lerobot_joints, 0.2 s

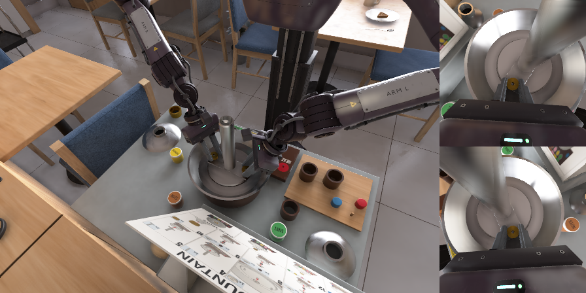R joints 69 43 -100 100 -38 -10 -113, 470 -48 872, 18 46 -87, 94 -34 1, 25. L joints 52 47 -81 102 -45 -20 -113, 469 69 869, 24 -43 -87, -87 -50 0, 24. Torso joints 811. Base. Camera 802 229 1455, -49 -37 -79, -52 85 -8
{"right_j1.pos": 69.0, "right_j2.pos": 42.6, "right_j3.pos": -100.4, "right_j4.pos": 100.1, "right_j5.pos": -38.3, "right_j6.pos": -10.3, "right_j7.pos": -112.9, "right_grip.pos": 23, "left_j1.pos": 52.1, "left_j2.pos": 46.6, "left_j3.pos": -80.6, "left_j4.pos": 102.4, "left_j5.pos": -44.6, "left_j6.pos": -19.7, "left_j7.pos": -113.5, "left_grip.pos": 22, "t1.pos": 810.9, "forward.pos": 0.0, "left.pos": 0.0, "turn_left.pos": 0.0}

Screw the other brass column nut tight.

{"right_j1.pos": 64.3, "right_j2.pos": 42.3, "right_j3.pos": -98.1, "right_j4.pos": 107.1, "right_j5.pos": -36.9, "right_j6.pos": -32.2, "right_j7.pos": -85.8, "right_grip.pos": 13, "left_j1.pos": 60.0, "left_j2.pos": 42.0, "left_j3.pos": -84.4, "left_j4.pos": 91.4, "left_j5.pos": -54.0, "left_j6.pos": -0.6, "left_j7.pos": -138.2, "left_grip.pos": 13, "t1.pos": 809.6, "forward.pos": 0.0, "left.pos": -0.1, "turn_left.pos": 0.0}
